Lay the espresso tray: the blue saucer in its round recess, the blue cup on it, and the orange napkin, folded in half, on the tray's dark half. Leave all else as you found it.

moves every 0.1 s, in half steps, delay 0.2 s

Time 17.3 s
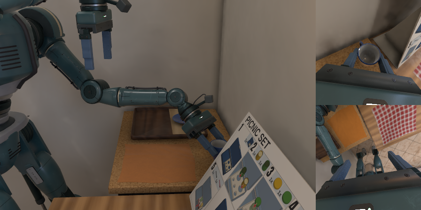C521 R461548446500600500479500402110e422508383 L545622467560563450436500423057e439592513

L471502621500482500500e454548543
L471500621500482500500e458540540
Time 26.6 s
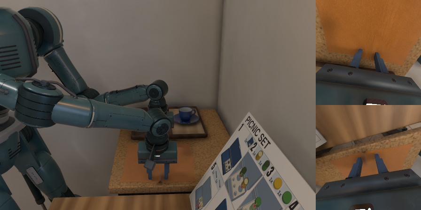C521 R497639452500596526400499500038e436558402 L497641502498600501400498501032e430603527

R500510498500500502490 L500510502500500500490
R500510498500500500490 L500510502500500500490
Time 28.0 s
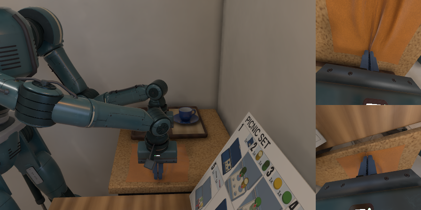C521 R497639452499597526400499500002e437558403 L497641502499600500400499502003e430603527

R499422504501504469500e484436436 L497416505499500467500e481512518
R499412513503504467500 L496408511501500465500
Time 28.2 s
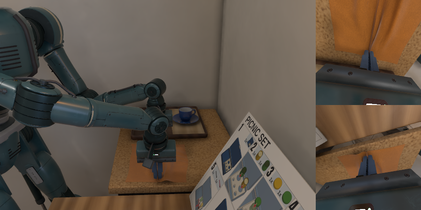C521 R497635452507596526400507501002e435555397 L497636502506600500400506502003e428605528

R499408523503504465500 L498404521501498465500
R499408533504502464500 L499406531499498466500
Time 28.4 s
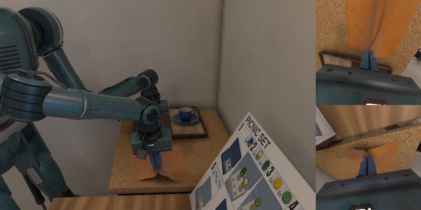C521 R496625453519594527402519503002e434547391 L496626503519598500402519502003e426606530

R503408553507500466500 L501408551499498466500
R508418574508500470500 L502420573499498469500
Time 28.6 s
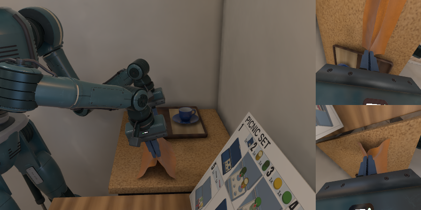C521 R496616456532591528405532504002e432541387 L496616506532595500405532501003e425607533

R515442599507500478500 L511444596499496478500e497504562
R523466614509498486500 L518472613501498485500
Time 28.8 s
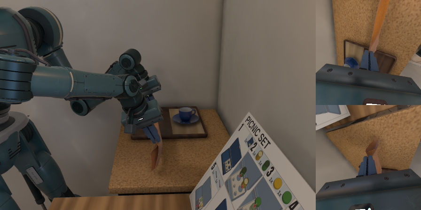C521 R497607463542586530409542505002e432538388 L496607513543590500410543501003e424608537

R528488619509498494500 L526492619501498494500
R529498623507498496500 L527500623
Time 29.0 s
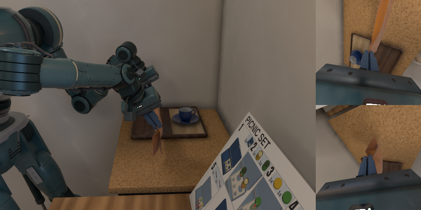C521 R499603475546582533412547506002e436537394 L498603525548588501412548500003e424608544

R529502623508498498500e533516605 L527506623
R529502625508496498500e526518611 L527508625502498500500
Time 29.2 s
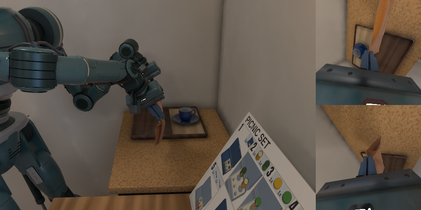C521 R501602485547581535412547507002e438538399 L500602534549587501413549499003e423608548

R529502625508496498500e516522613 L527506625e495486562
R528504621508496498500e507526615 L526506621e494482559
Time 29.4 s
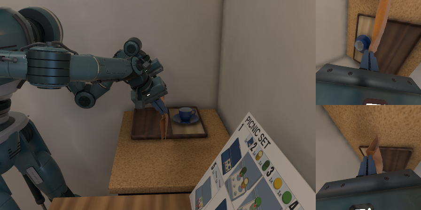C521 R504602501547580538412548507002e443541416 L503603551549587501413549499003e423607557

R524510609508498498500 L522512612500498498500e492484549
R517522595508498500500 L515524595500498500500
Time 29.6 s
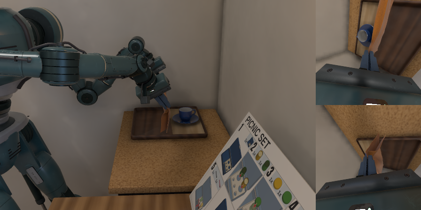C521 R506603511546579541412548507002e443543422 L505603561549587501413549499003e423606560

R500542555508496500500 L496542556500500502500
R482560522507496503500 L478558521501500504500
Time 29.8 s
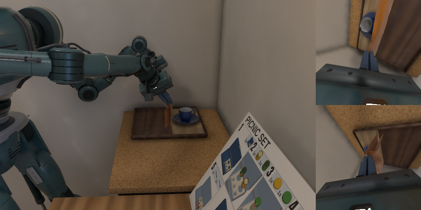C521 R509604525546577544412547508002e442547439 L507606574549587501413549498003e421603567

R465568499503498505500 L464566502501500506500
R452564498502498508500 L455562500500498508500
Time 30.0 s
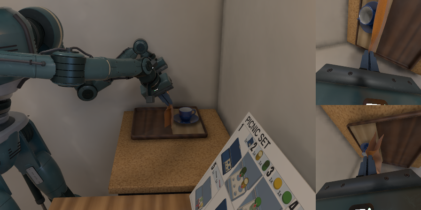C521 R508608528545577546412547508002e442549441 L506610577548588501412548498003e420604568

R447562499502498508500 L447560499500498510500
R446558497500498510500 L444558498500500510500
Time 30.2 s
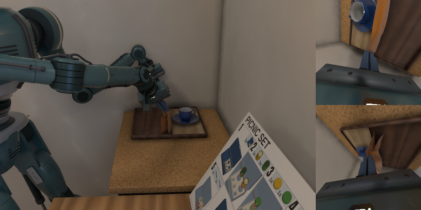C521 R504615528543577547411545508002e441553441 L502617577546589501411546498003e415606567

R444554498498498511500 L444554498500500510500
R446548497498496511500 L447550499500500510500
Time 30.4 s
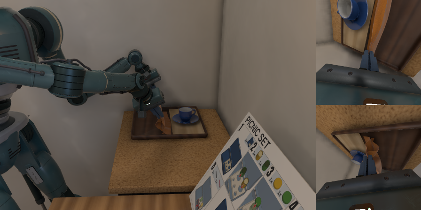C521 R496623527539579548409541507002e441557438 L495624577542591501409542498003e406609566

R447542499501496512500 L447544499501500512500
R449534499501498512500 L451538498499500515500
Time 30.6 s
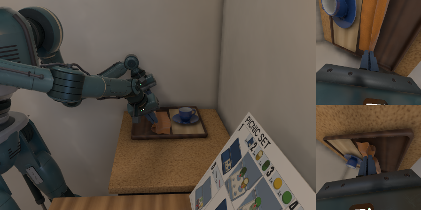C521 R492627527537580548408538506002e441558437 L490628577540592501408540498003e403610565

R452528498499498513500 L454532498499500513500
R463522498498498511500 L461526500500500510500
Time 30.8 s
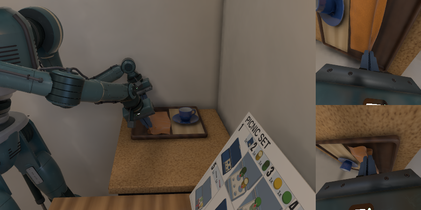C521 R485632527532582548406533505002e440561435 L483634576534594501406534498003e397611565

R475514499499498506500 L476516501
R492506500500498502518 L492506500500500502517
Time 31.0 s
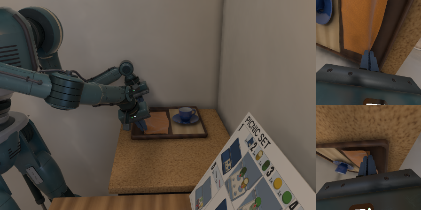C521 R481634527528583548405530504002e440562435 L479636576531595501405531498003e394612564

hold
hold
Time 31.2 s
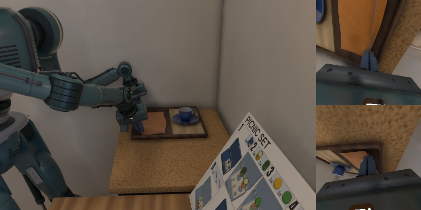C521 R480635527527583548404529503003e439563434 L478637576530595501405530498007e393612564

hold
hold
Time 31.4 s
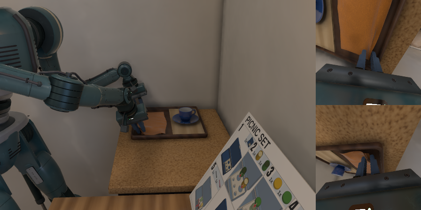C521 R480635527527583548404529503020e439563434 L478637576530595501405530498020e393612564

hold
R494474493 L494474499e501496512
R489446488499502496540 L488446501500500498540
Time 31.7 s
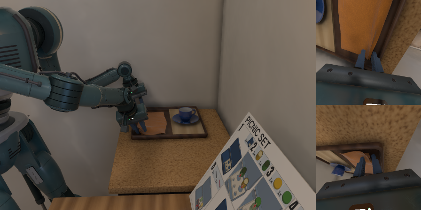C521 R480635527527583548404529503020e439563434 L478637576530595501405530498020e393612564

R489422488499504488540 L488420503499500488540
R490416494501504484540 L490414500500500482540
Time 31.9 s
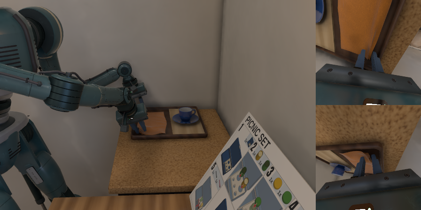C521 R479631526527583548404529503021e441559431 L478634576530595501405530498022e393611566

R493424497502504483535 L490422500500500482535
R494442499501504485500 L494442499501500485500
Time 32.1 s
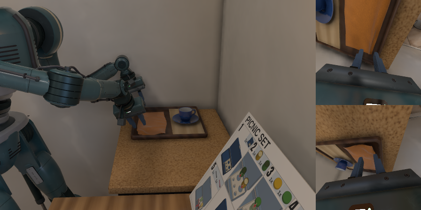C521 R478623525532582548406534505039e442554428 L476625576535594501406535498040e393611566

R496468501 L498468500500500492500
hold
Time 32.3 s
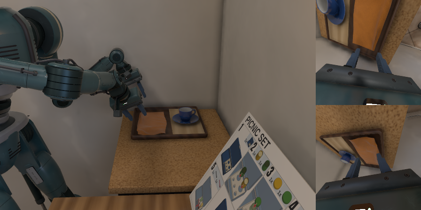C521 R477617524537580548408539506052e442553427 L475618576540592501408540498053e393611566

R500502500500500500500
hold
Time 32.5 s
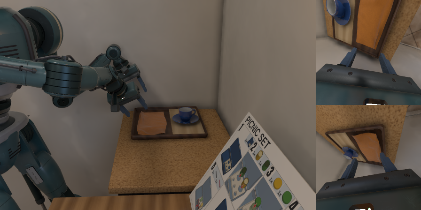C521 R477613524540578547409542507069e443551426 L475614576543590501410543498070e393611566

hold
R500500500
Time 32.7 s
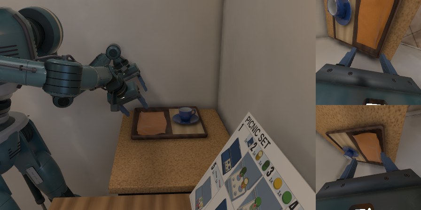C521 R477613524540578547409542507069e443551426 L475614576543590501410543498070e393611566

hold
hold
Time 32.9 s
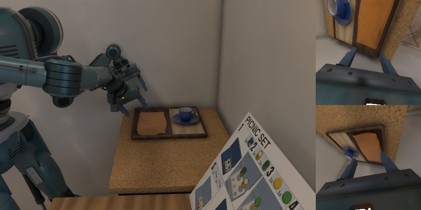C521 R477613524540578548409542507069e443551426 L475614576543590501410543498070e393611566

hold
hold
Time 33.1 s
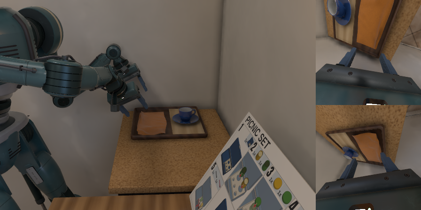C521 R477613524540578548409542507069e443551426 L475614576543590501410543498070e393611566

hold
hold
